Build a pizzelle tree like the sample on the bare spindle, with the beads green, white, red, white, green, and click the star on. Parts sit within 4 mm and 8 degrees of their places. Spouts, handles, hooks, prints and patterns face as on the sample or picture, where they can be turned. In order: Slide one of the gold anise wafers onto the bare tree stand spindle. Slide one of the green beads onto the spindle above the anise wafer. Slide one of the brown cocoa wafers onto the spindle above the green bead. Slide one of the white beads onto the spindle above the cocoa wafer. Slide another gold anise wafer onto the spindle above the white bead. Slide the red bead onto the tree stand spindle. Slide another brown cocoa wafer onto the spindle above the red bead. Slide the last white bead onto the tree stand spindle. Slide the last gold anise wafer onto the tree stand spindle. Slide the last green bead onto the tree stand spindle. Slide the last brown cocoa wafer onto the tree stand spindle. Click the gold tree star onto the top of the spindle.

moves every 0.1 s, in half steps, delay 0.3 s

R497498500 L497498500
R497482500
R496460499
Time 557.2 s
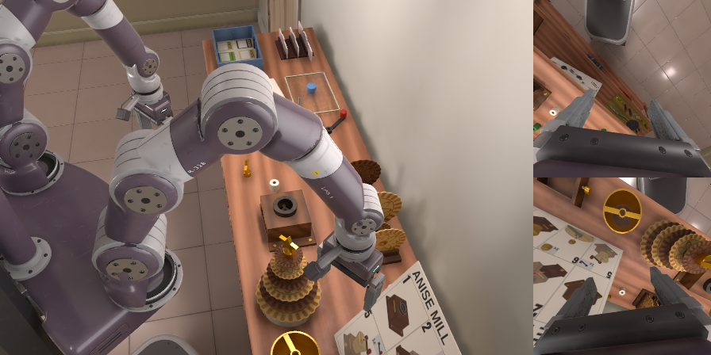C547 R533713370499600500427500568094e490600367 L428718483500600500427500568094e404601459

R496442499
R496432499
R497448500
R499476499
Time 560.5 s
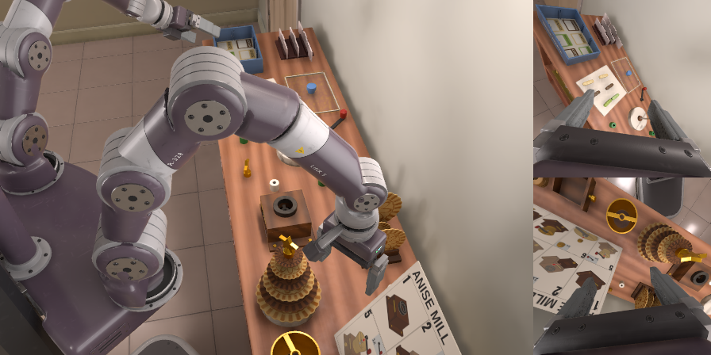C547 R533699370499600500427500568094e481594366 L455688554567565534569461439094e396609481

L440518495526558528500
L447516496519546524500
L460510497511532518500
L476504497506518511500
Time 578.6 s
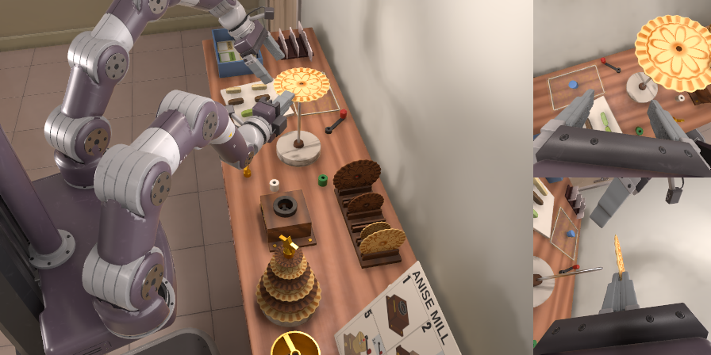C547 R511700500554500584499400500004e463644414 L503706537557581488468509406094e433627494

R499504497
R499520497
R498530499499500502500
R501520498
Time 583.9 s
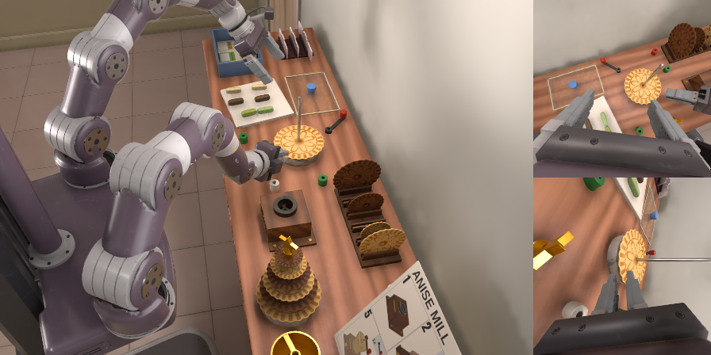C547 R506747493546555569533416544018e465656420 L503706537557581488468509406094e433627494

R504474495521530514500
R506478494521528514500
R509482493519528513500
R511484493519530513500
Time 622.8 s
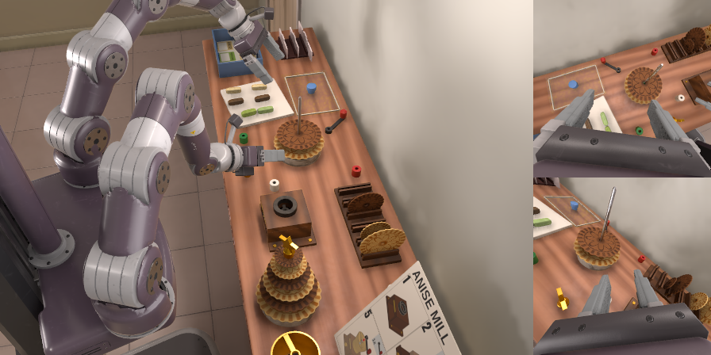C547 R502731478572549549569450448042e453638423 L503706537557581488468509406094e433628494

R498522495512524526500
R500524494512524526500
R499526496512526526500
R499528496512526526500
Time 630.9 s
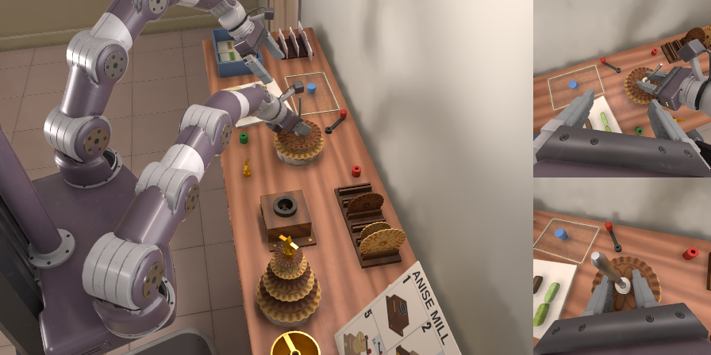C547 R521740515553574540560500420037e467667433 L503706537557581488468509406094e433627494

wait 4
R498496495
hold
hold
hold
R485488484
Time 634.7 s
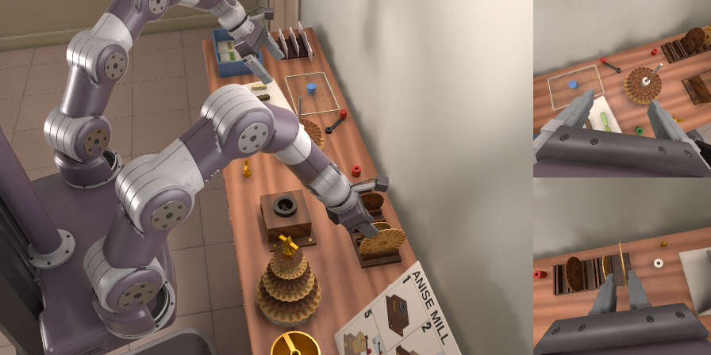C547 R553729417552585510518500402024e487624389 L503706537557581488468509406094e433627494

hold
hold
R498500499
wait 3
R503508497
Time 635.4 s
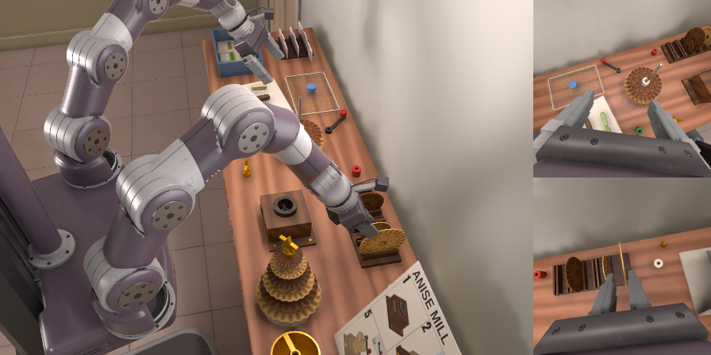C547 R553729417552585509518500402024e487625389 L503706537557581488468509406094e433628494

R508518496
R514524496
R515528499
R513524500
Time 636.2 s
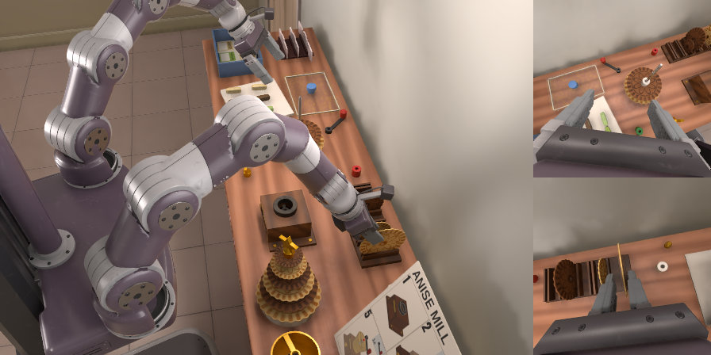C547 R557737418552585509518500402024e491631390 L503706537557581488468509406094e433628494

hold
R498500499
R497500501500500500483
hold
R498498499
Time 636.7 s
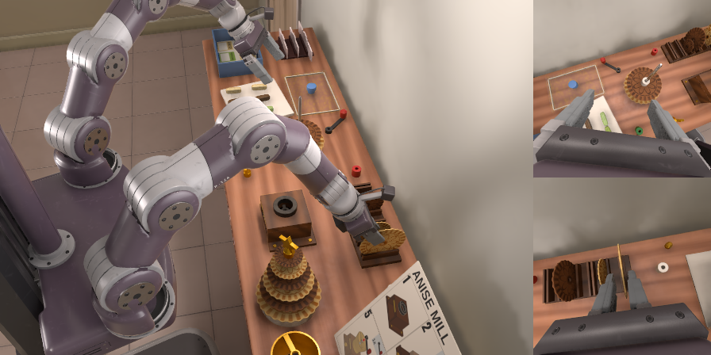C547 R558737418552585509518500402024e491631390 L503706537557581488468509406094e433627494

hold
hold
R499498497
hold
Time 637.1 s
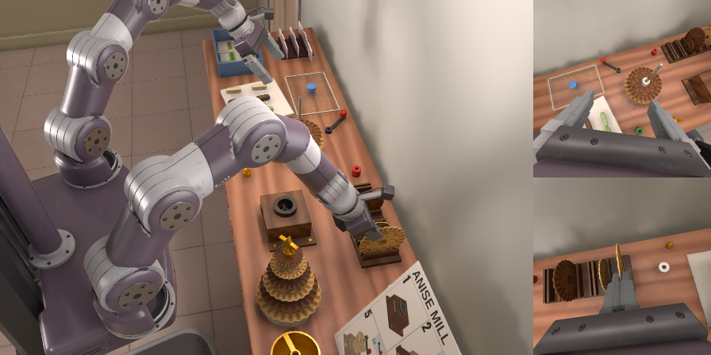C547 R557737418552585509518500402004e491632391 L503706537557581488468509406094e433628494

hold
R499486497
R499472497
R497458497
R497450497496498499500
R498452495486490497500
R498458493476482496500
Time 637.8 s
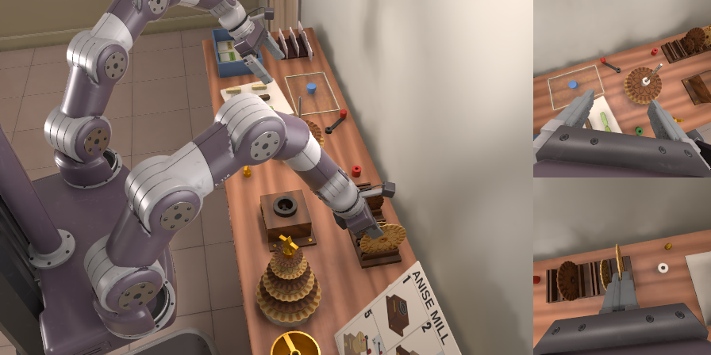C547 R558733418552585509518500402004e490627390 L503706537557581488468509406094e433627494

R499466496473478493500
R499476497471478492500
R497480501471478492500
R497482503471478492500
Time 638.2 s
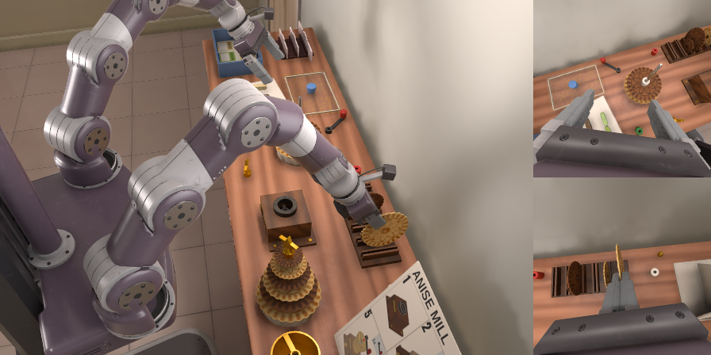C547 R558724418554584505525490404004e488622390 L503706537557581488468509406094e433628494

R496484505471480492500
R495484507471480492500
R495486509471478492500
R495486509471478492500
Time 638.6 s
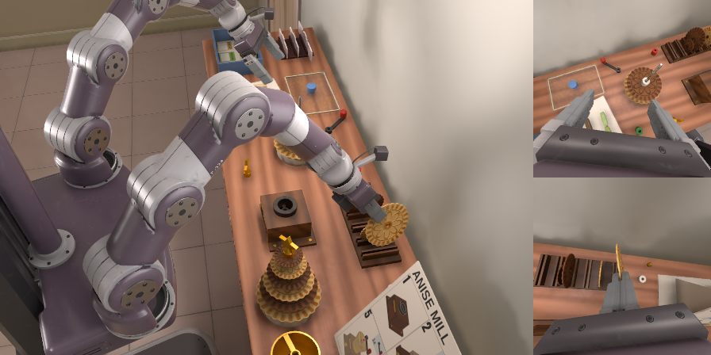C547 R557719419559580495540465415004e484621393 L503706537557581488468509406094e433627494

R494486511471480492500
R493488513471480492500
R493488514469480491500
R493488514469478491500
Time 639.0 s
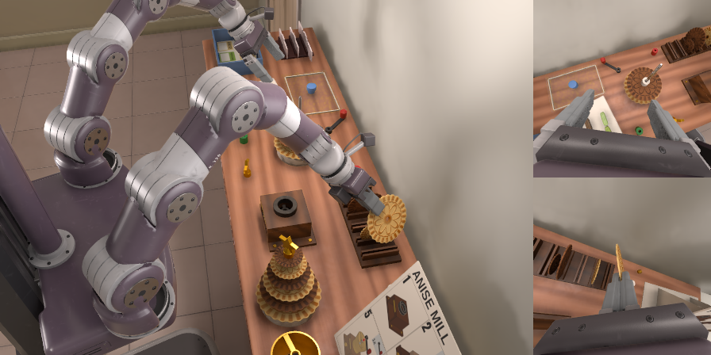C547 R556717421564576489549448430004e483621396 L503706537557581488468509406094e433627494

R493488514472480490500
R493490514472480490500
R492490516471480492500
R492490516469480491500
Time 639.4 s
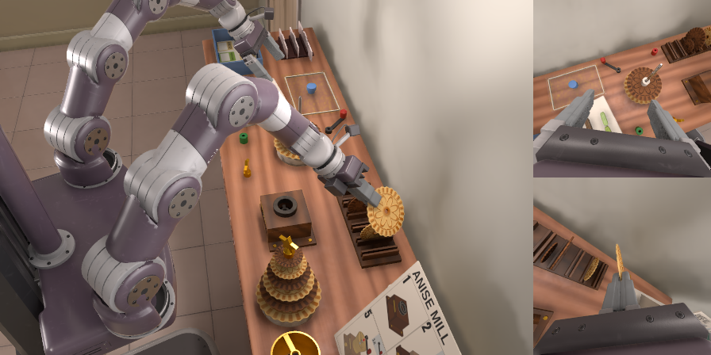C547 R555714424571568483555431453004e480623401 L503706537557581488468509406094e433627494

R492490516470480489500
R491490518472480490500
R490490518471480492500
R490490518470480489500
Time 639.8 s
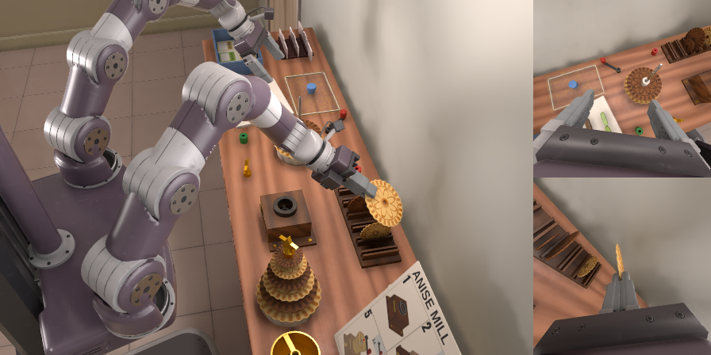C547 R554712428578559480555419478004e478625405 L503706537557581488468509406094e433627494

R491490520470482489500
R492490523470482489500
R490490522470480489500
R490490522470480489500
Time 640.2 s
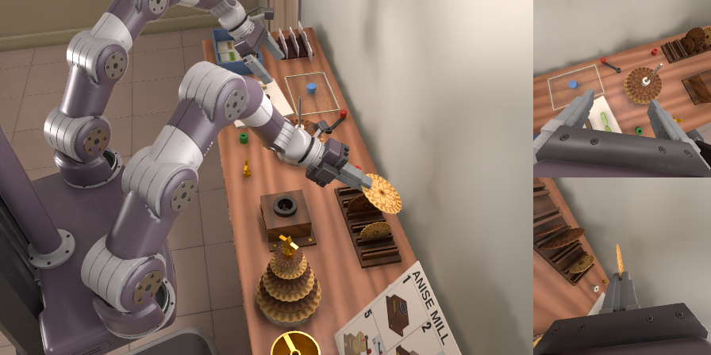C547 R552710433585548480550414505004e476628409 L503706537557581488468509406094e433627494

R490490522470482489500
R489490524471482487500
R488490521471482487500
R488490523471482487500
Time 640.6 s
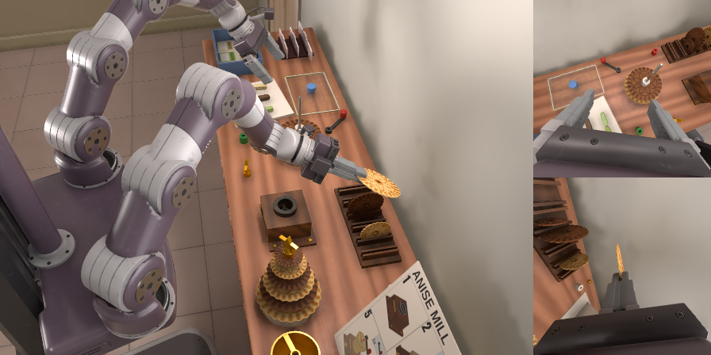C547 R550708439592536484539415535004e473632414 L503706537557581488468509406094e433627494

R489492524471482487500
R489490526471482487500
R489490526471482487500
R489490526471482487500
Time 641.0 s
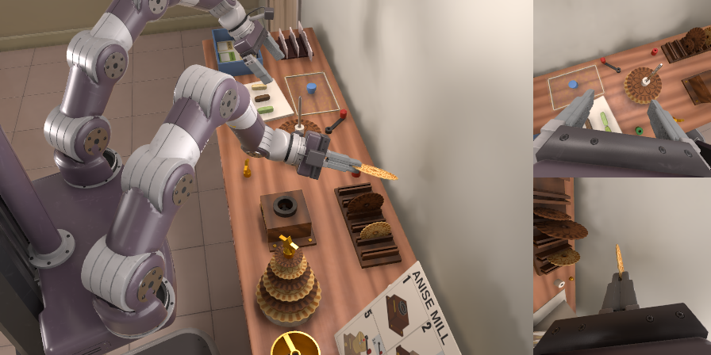C547 R548707444596526489527422556004e472634417 L503706537557581488468509406094e433627494

R487490525471482487500
R487490525471482486500
R486490527471482486500
R486490527471484486500
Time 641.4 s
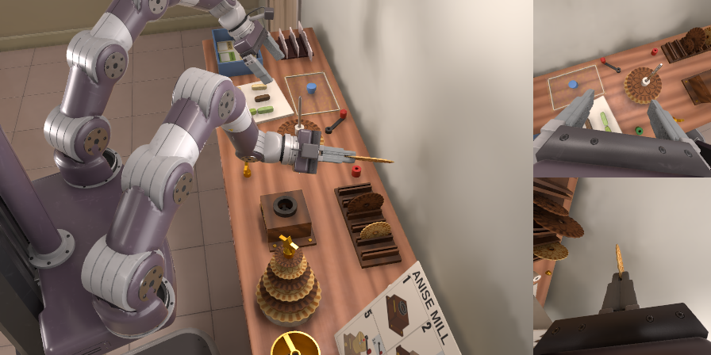C547 R545705450599515497512435575004e470637420 L503706537557581488468509406094e433627494

R486490527471484486500
R486490527471482486500
R486492529472482484500
R486492529472484484500
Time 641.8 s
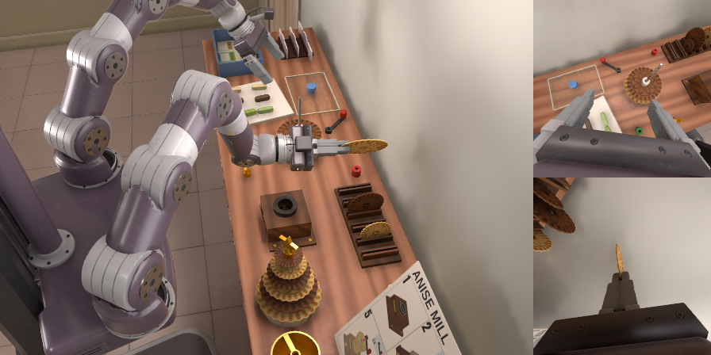C547 R543703457600505508495453588004e469640421 L503706537557581488468509406094e433627494

R486490529472484484500
R486490529472482484500
R484492528470482483500
R484492528473484482500
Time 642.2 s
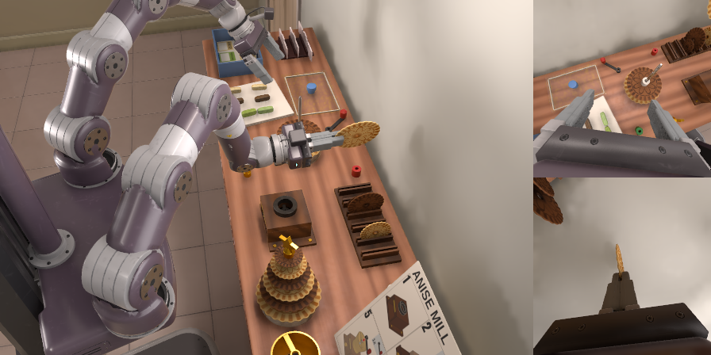C547 R540702463598497520479475595004e469642423 L503706537557581488468509406094e433627494

R484492528473484482500
R486492529473482482500
R484490528473482482500
R483492530473484482500
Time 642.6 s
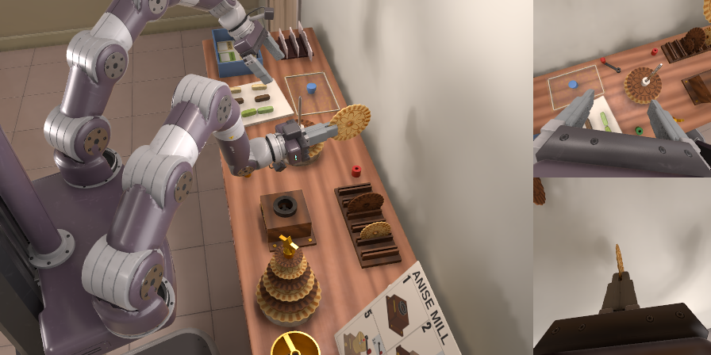C547 R537700470594490534466499594004e469643423 L503706537557581488468509406094e433627494

R483492530473484480500
R483492530473482480500
R481492529473482480500
R482494527475484481500
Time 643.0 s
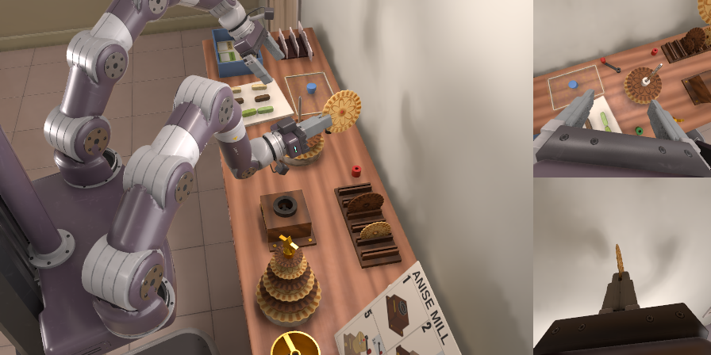C547 R533699477587487548456524587004e469644423 L503706537557581488468509406094e433627494

R484494528476484479500
R484496528474482478500
R482496526476482479500
R482496526476482477500
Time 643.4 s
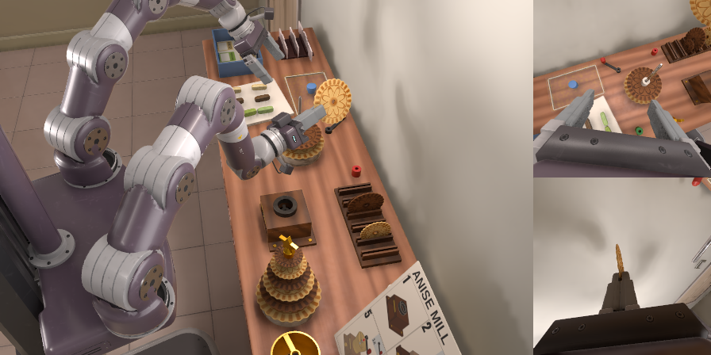C547 R530698485578485561451547573004e471644423 L503706537557581488468509406094e433627494

R482498526476484477500
R483500524476484477500
R484500522479482476500
R484500522479482476500
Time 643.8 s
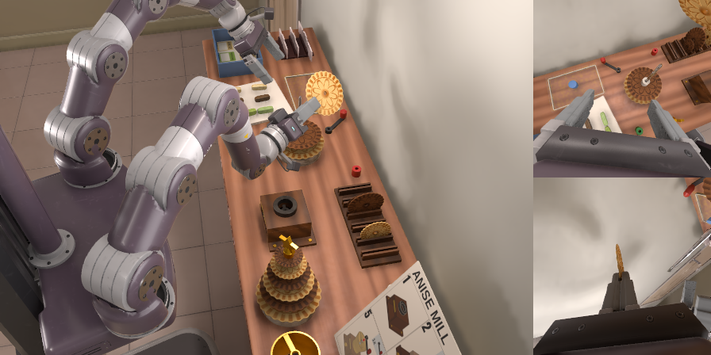C547 R526698491567486573453568556004e473643422 L503706537557581488468509406094e433627494

R484502520479482476500
R485506518479482476500
R486508516480482474500
R486508516480482474500
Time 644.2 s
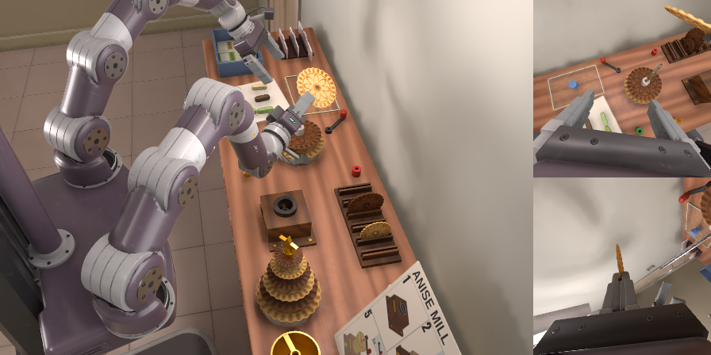C547 R523698497554488583461584538004e475643421 L503706537557581488468509406094e433627494

R488512515482482474500
R488514511484482473500
R488516509482482472500
R492518506484482473500
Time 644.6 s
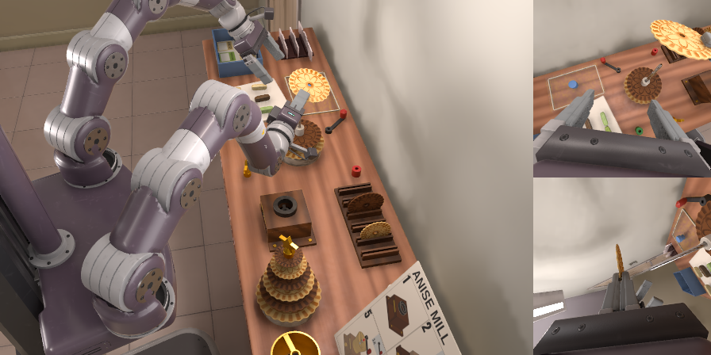C547 R520700501541493591475595519004e477644419 L503706537557581488468509406094e433627494

R493516502488484479500
R496512499492490487500
hold
R497500497
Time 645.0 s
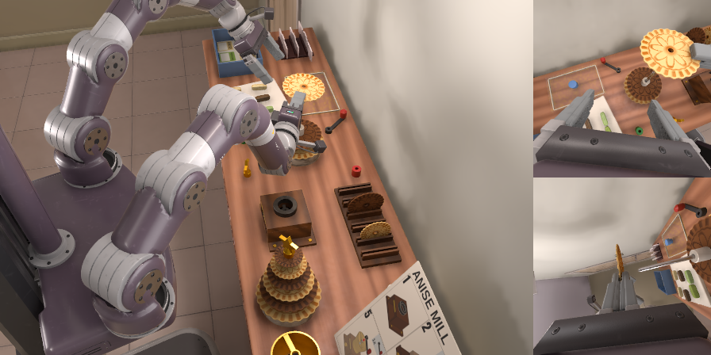C547 R518704504527498596494600504004e481646418 L503706537557581488468509406094e433627494

hold
hold
R496512501
R493524502500498500505
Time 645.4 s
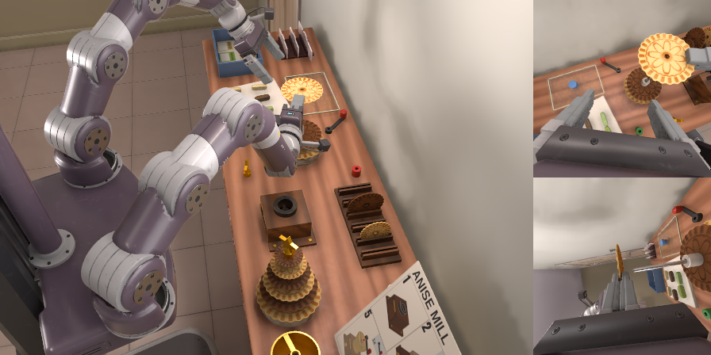C547 R517706504523500597500600500004e482647418 L503706537557581488468509406094e433627494

R494518500
hold
R499498497
R499498497
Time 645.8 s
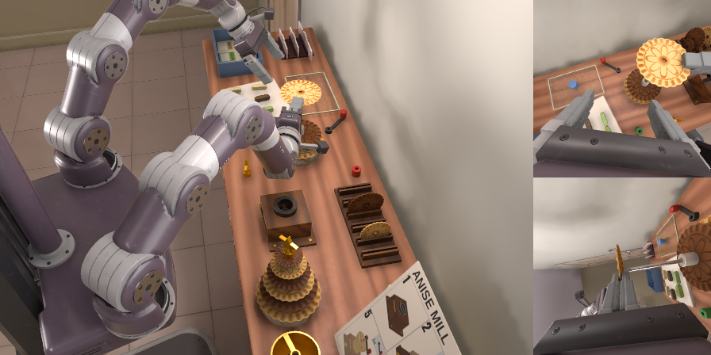C547 R517709505522500598499600500006e482650419 L503706537557581488468509406094e433627494

R499504497
R499508497
R499506497
hold
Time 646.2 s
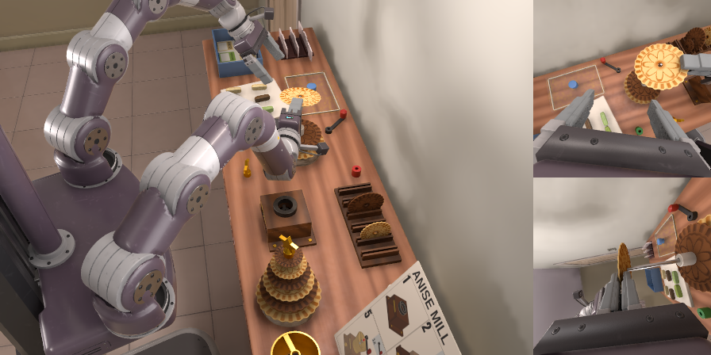C547 R516710505522500598499600500008e482650419 L503706537557581488468509406094e433627494

hold
hold
hold
R499496496500500500508
